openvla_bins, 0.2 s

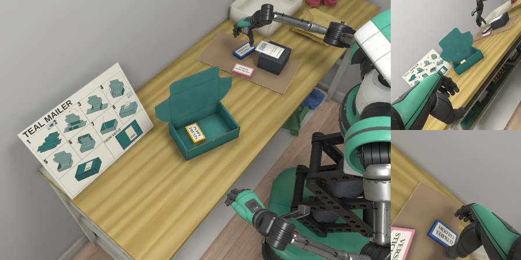R 221 -415 1591, 10 50 86, -68 -60 43, 77, tips 15 1 125, 21 93 126, 4 92 125, -13 93 122, -27 94 107. L 146 235 1065, -14 38 91, 47 84 -28, 37, tips 15 -21 124, 22 -73 125, 4 -73 126, -12 -74 122, -27 -76 109. Base. Camera 1149, 1 -59 -81

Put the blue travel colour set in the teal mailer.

127 126 131 129 129 129 204 128 128 128 128 128 128 128 128 128 128 128 128 128 128 128 128 128 128 128 128 128 99 128 128 128 128 128 128 128 128 128 128 128 128 128 128 128 128 128 128
